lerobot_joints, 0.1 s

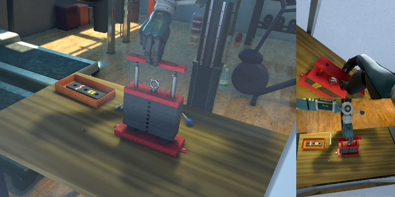R joints 85 41 -102 126 40 -80 93, 477 -50 1101, 0 0 -100, 100 1 0, 26, tips 15 27 124, 24 68 126, 6 68 125, -10 43 56, -22 42 51. Torso joints 884. Base. Camera 1184 241 1395, -80 -35 -49, -44 90 7
{"j1.pos": 85.1, "j2.pos": 41.2, "j3.pos": -102.0, "j4.pos": 125.8, "j5.pos": 39.9, "j6.pos": -79.5, "j7.pos": 92.7, "grip.pos": 27, "thumb_x.pos": 15.0, "thumb_y.pos": 26.6, "thumb_z.pos": 124.2, "index_x.pos": 23.7, "index_y.pos": 67.5, "index_z.pos": 125.6, "middle_x.pos": 5.8, "middle_y.pos": 67.6, "middle_z.pos": 125.5, "ring_x.pos": -10.4, "ring_y.pos": 42.9, "ring_z.pos": 55.6, "little_x.pos": -21.9, "little_y.pos": 41.8, "little_z.pos": 50.6, "t1.pos": 883.7, "forward.pos": 0.0, "left.pos": 0.0, "turn_left.pos": 0.0}

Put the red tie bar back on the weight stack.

{"j1.pos": 84.1, "j2.pos": 41.2, "j3.pos": -102.3, "j4.pos": 125.5, "j5.pos": 38.5, "j6.pos": -79.2, "j7.pos": 93.3, "grip.pos": 12, "thumb_x.pos": 18.1, "thumb_y.pos": 57.1, "thumb_z.pos": 112.3, "index_x.pos": 21.8, "index_y.pos": 50.7, "index_z.pos": 120.6, "middle_x.pos": 5.3, "middle_y.pos": 52.6, "middle_z.pos": 119.6, "ring_x.pos": -10.6, "ring_y.pos": 43.2, "ring_z.pos": 55.4, "little_x.pos": -21.2, "little_y.pos": 41.0, "little_z.pos": 51.2, "t1.pos": 883.9, "forward.pos": 0.0, "left.pos": 0.0, "turn_left.pos": 0.0}
